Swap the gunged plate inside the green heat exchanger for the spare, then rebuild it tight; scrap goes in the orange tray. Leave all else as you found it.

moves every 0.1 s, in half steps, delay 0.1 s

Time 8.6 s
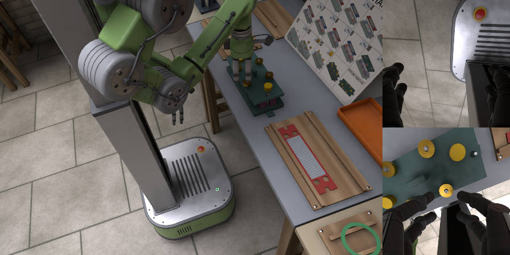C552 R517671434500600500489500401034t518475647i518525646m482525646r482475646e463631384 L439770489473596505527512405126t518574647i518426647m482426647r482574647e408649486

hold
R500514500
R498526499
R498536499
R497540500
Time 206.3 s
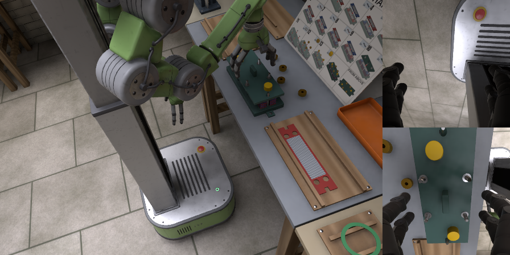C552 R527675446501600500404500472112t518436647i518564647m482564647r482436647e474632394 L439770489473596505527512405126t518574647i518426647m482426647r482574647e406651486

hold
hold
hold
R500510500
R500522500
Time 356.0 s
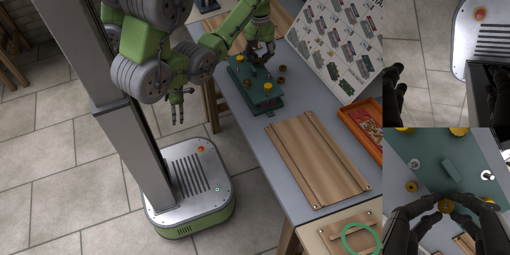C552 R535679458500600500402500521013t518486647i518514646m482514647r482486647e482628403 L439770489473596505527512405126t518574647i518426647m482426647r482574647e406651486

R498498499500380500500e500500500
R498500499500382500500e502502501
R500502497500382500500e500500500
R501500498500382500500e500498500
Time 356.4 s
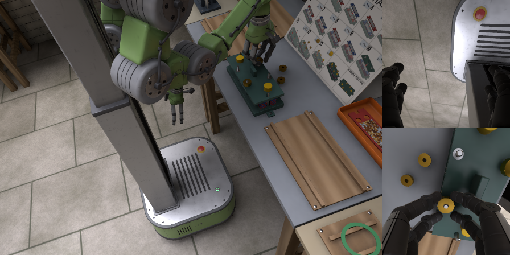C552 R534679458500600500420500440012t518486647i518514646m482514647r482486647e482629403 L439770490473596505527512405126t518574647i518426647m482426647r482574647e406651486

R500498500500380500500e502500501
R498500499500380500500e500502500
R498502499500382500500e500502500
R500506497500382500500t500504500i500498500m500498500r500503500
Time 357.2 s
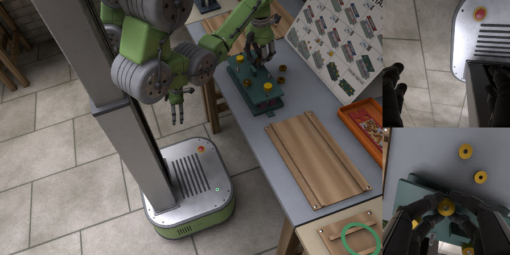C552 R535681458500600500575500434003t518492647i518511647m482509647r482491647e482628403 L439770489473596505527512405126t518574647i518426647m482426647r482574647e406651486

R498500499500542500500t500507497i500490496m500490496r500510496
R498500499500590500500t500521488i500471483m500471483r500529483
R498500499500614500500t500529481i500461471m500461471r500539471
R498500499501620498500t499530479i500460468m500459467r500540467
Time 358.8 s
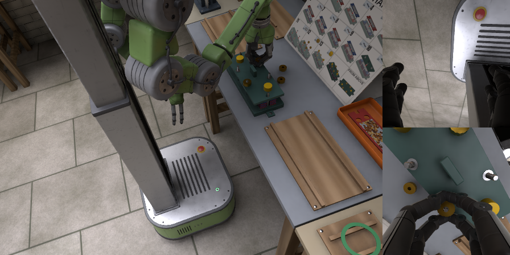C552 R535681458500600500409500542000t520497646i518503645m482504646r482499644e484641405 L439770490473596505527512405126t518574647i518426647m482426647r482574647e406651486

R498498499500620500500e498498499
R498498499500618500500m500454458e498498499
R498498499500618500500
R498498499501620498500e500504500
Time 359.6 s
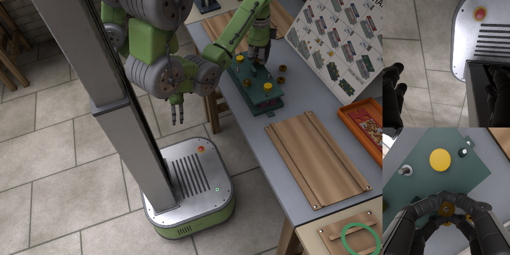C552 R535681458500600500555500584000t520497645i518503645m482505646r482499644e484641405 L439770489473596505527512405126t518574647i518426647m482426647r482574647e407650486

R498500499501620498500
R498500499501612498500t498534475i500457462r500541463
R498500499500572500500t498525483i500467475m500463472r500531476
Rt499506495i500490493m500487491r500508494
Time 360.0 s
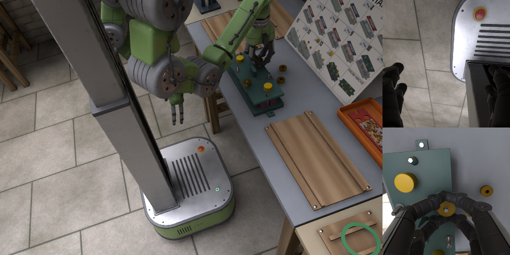C552 R535681458501600500599500514000t520496646i518503645m482506647r482499644e484643405 L439770489473596505527512405126t518574647i518426647m482426647r482574647e407650486

Rt499492500i500509501m500507499r500489502
Rt499490501i500512502m500509500r500486503
Rt499490502i500513503
Rt499494502i500510503m500507502r500489503
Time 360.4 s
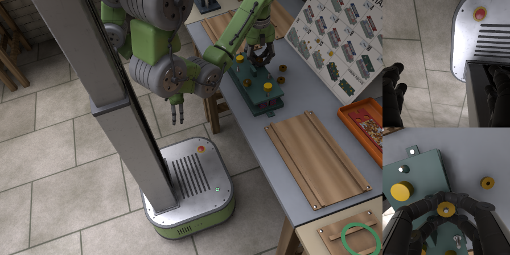C552 R535681458500600500600500503001t519491645i518507645m482509645r482494645e485644405 L439770490473596505527512405126t518574647i518426647m482426647r482574647e407650486

Ri500504501m500503501r500496501
Ri500500501m500501500r500499500
Rt500499500i500498500
R498500499r500501500
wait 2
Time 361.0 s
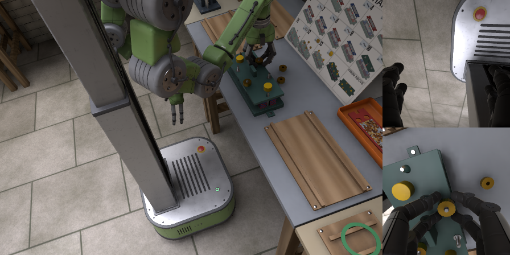C552 R534681458500600500600500503013t518485647i518515647m482515646r482485647e485644405 L439770490473596505527512405126t518574647i518426647m482426647r482574647e407650486

R500492500500454500500
R501486498500406500500e496472495 Le500502500
R501488498500384500500e495470494 Le500502500
R498498496500380500500t500501500e493476492 Le500502500
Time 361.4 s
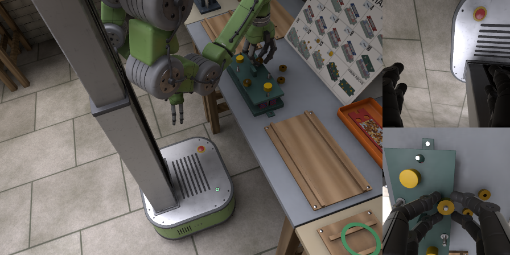C552 R535679458500600500590500544014t518485647i518514647m482515646r482486647e484641405 L439770490473596505527512405126t518574647i518426647m482426647r482574647e407651486

R498498499500380500500
R498500499500380500500
R500500500500382500500
R500500500500382500500
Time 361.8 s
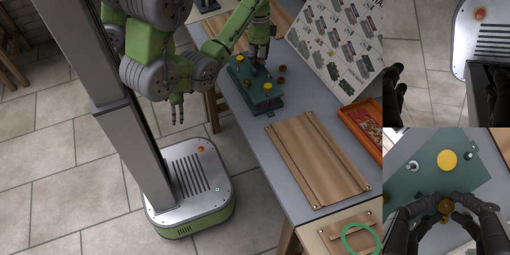C552 R534679458500600500524500597013t518486647i518514647m482515646r482486647e483637404 L439770489473596505527512405126t518574647i518426647m482426647r482574647e406651486

R501498498500382500500
R500498497500382500500
R498500499499382502500e497474498 Le500502500
R500500500500382500500
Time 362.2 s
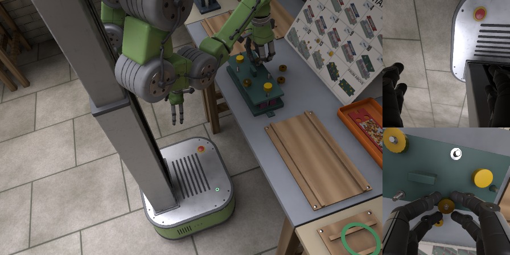C552 R535679458500600500435500576013t518486647i518514647m482515646r482486647e483631403 L439770489473596505527512405126t518574647i518426647m482426647r482574647e406651486

R498500499500382500500
R498498499500382500500
R500498500498380499500e500496500
R501498498498382499500
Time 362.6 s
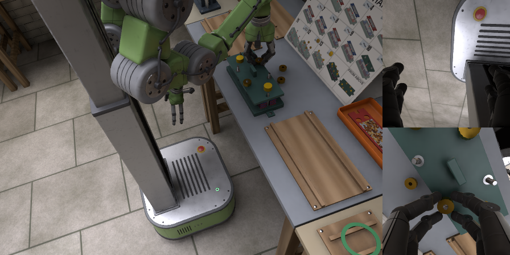C552 R534679458500600500401500511013t518486647i518514647m482515646r482486647e482628403 L439770489473596505527512405126t518574647i518426647m482426647r482574647e406651486

R500500497500382500500e500506500 Le497500500
R498500499500380500500
R498502499500380500500i500501500e498502499
R498500499500380500500e500506500 Le504496501
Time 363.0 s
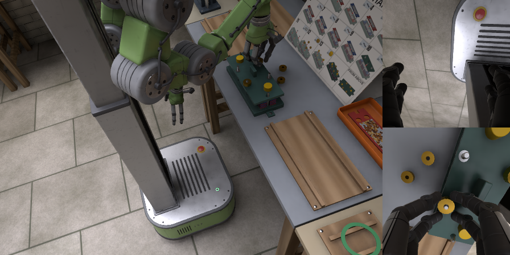C552 R534679458500600500427500431012t518486647i518514647m482515646r482486647e482628403 L439770490473596505527512405126t518574647i518426647m482426647r482574647e406651486

R501498498500382500500
R500498500500382500500e500498500
R498504499500382500500e500502500
R500508497500380500500t500503500i500497500m500500501r500503500e498504499
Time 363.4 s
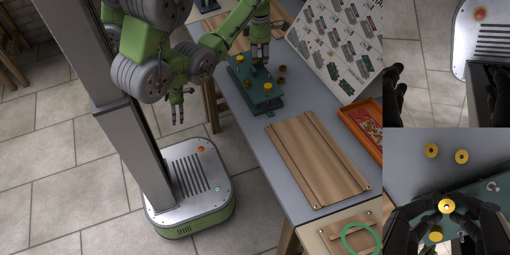C552 R534679458500600500504500400013t518486647i518514647m482513646r482486647e482628403 L439770490473596505527512405126t518574647i518426647m482426647r482574647e406651486

R501506498500382500500t500505500i500494500m500496501r500505500e500500500
R501508498500388500500t500505500r500506500e500502500
R498504499500430500500t500505500i500494500m500495500r500506500e500502500
R498502499500480500500t500505500i500494500m500494500r500506500
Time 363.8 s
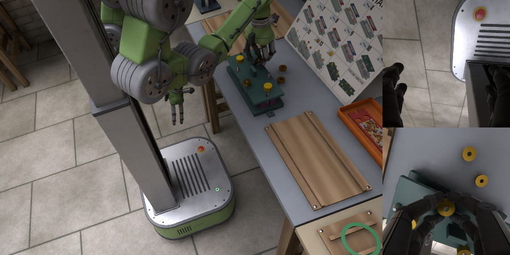C552 R535681458500600500575500434003t518491647i518509647m482511647r482490647e482629403 L439770489473596505527512405126t518574647i518426647m482426647r482574647e406651486

R498500499500542500500t500505500m500494500
R500500497500590500500t500508497i500488495m500489495r500512495
R501500498500616500500t500523487i500468480m500469480r500531480
R500502500500620500500t500530480i500459469m500460470r500540469
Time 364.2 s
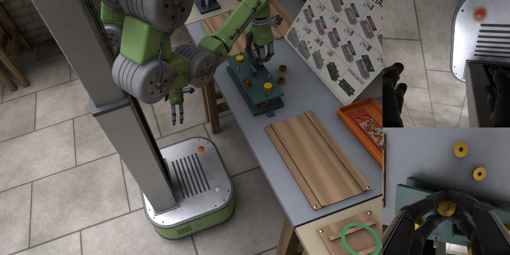C552 R535681458500600500545500411000t519494647i518506647m482507647r482495647e482630403 L439770490473596505527512405126t518574647i518426647m482426647r482574647e406651486

R498500499501618498500t500534474i500455459m500455460r500545459
R498498499501618498500
R500498500502620501500t498534474r500543461
R500498500502620501500m500454459e505510504
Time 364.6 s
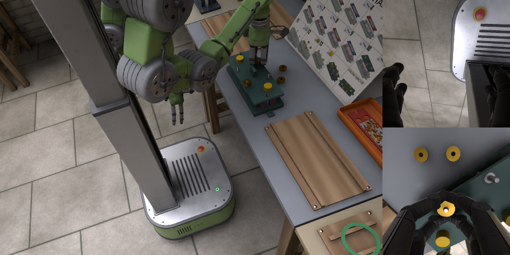C552 R534681458500600500452500412000t520496646i518502645m482505646r482499644e483636403 L439770489473596505527512405126t518574647i518426647m482426647r482574647e406651486

R500498500500618500500
R498498499500618500500t498533475i500456461m500455461r500541463
R498498499500620500500i500457462r500541464
R498500499500620500500t498534474i500456460m500454459r500542462
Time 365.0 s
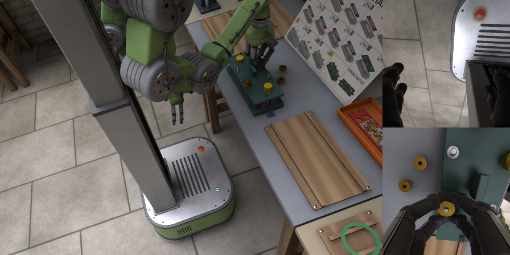C552 R534681458500600500405500469000t520495646i518502645m482506646r482499644e483638404 L439770490473596505527512405126t518574647i518426647m482426647r482574647e406651486

R498500499500618500500t498535473i500456459m500454458r500542461
R498500499500618500500e505508504
R498500499502620501500e502498501
R500500497502620501500t498534475i500457463m500455462r500540465
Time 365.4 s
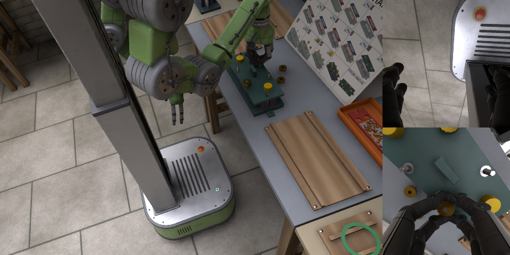C552 R535681458500600500414500552000t520495646i518503645m482506646r482500644e484642405 L439770490473596505527512405126t518574647i518426647m482426647r482574647e406651486

R500500497500618500500i500457462m500454460r500541464e500500500 Le500502500
R498500499500620500500t498532478i500460467m500458466r500537469e500496500
R498500499500620500500t498535475i500457462m500455461r500540464e498496499
R498500499501620498500t498534475i500457463r500540465
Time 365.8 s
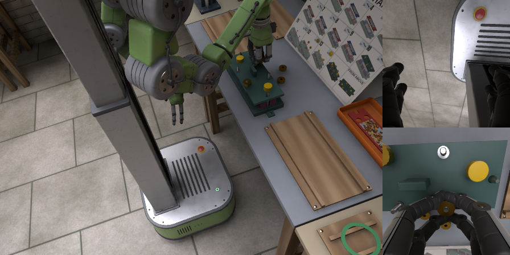C552 R535681458500600500494500600000t520494647i518503645m482506647r482500644e484641405 L439770490473596505527512405126t518574647i518426647m482426647r482574647e406651486

R498500499501618498500t498535474i500457462m500454460r500540464e500506500
R498500499500618500500t498536473i500455459m500452457r500541462e500500500
R498500499502620501500t498534475i500457463m500454460r500539465e500498500
R498500499501620498500t498529481i500463472m500459469r500533475e500504500
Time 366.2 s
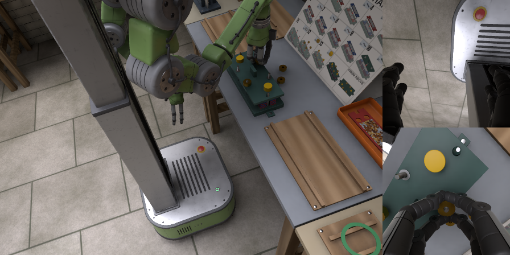C552 R535681458500600500563501577000t520494647i518503645m482507647r482501644e484642405 L439770489473596505527512405126t518574647i518426647m482426647r482574647e407650486

R498500499501620498500t498531480i500462470m500457467r500535473
R498500499500612500500t498532478i500461468m500454464r500535471
R497500498500574500500t499524485i500470479m500462475r500524482
Rt499507495i500492494m500482490r500500498
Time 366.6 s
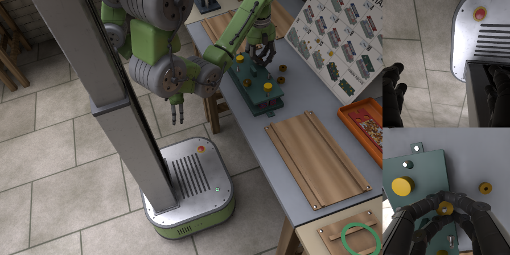C552 R536681458501600500600499508000t520494647i518502645m482513649r482505642e485644405 L439770490473596505527512405126t518574647i518426647m482426647r482574647e406651486

R490504497t499493500i500510501m500499497r500482504
Rt499492500i500511501m500501497r500480505
Rr500477507
Rt499496501r500475508
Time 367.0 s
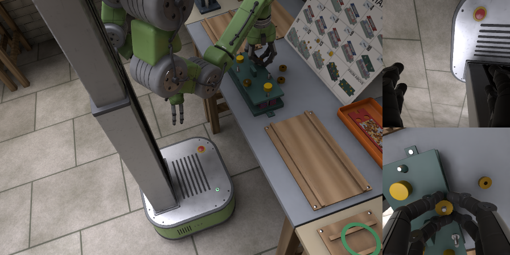C552 R535681458501600500600499503007t519488646i518511646m482515647r482502640e485644405 L439770489473596505527512405126t518574647i518426647m482426647r482574647e407650486

Rt499498500r500474508
R499500502500500500500r500490502
Rr500497501
Rt500501500r500500501
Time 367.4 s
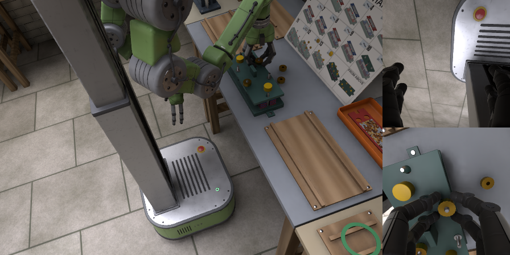C552 R534681458500600500600500502013t518485646i518514647m482514646r482481647e485644405 L439770490473596505527512405126t518574647i518426647m482426647r482574647e406651486

hold
Rr500502500
R501500498t500496500i500504500m500504500r500498500
R501486498t500494500i500506500m500506500r500496500
R501470498r500495500
R501456498500498500500r500499499
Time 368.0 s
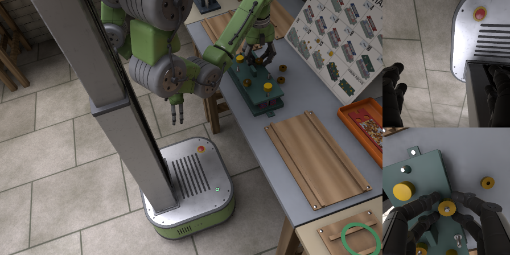C552 R534680458500600500600500502018t518482647i518517646m482517646r482480647e485644405 L439770490473596505527512405126t518574647i518426647m482426647r482574647e406651486

R501452498500492500500r500501499
R504464501500474500500e502460501 Le500502500
R512484501500452500500r500501500e503462500 Le500504500
R518496503500426500500e506468502
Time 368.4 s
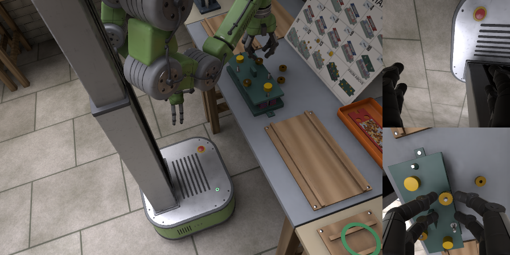C552 R535672458500600500599500510024t518480647i518520647m482520646r482479646e485636406 L439770490473596505527512405126t518574647i518426647m482426647r482574647e406651486

R522500504500406500500e509474505 Le504498501
R524500506500396500500e512476507 Le502500501
R525500504500396500500e512478507 Le497504500
R526498505501394498500e512478507 Le497504500
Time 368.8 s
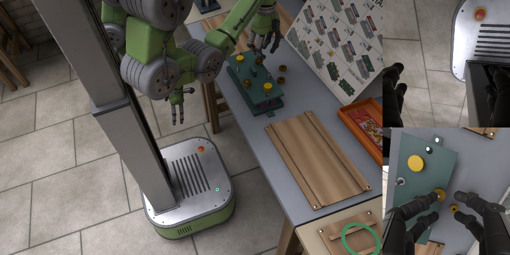C552 R539672459500600500574500567024t518480647i518520647m482520646r482480647e487630407 L439770489473596505527512405126t518574647i518426647m482426647r482574647e407650486

R525498504501394498500
R524498506500394500500
R524498506500392500500
R524500506500394500500
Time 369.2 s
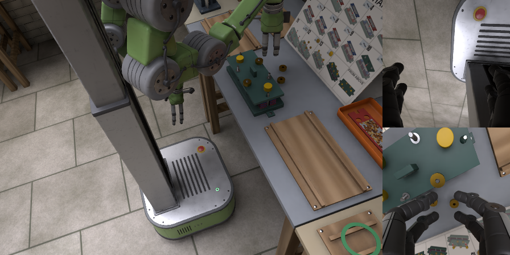C552 R545671460500600500507500600024t518480647i518520647m482520646r482480647e490626409 L439770489473596505527512405126t518574647i518426647m482426647r482574647e406651486

R525500504500394500500
R525498504500394500500e517490511
R525498504501394498500e515492509
R524500506501394498500e515492509
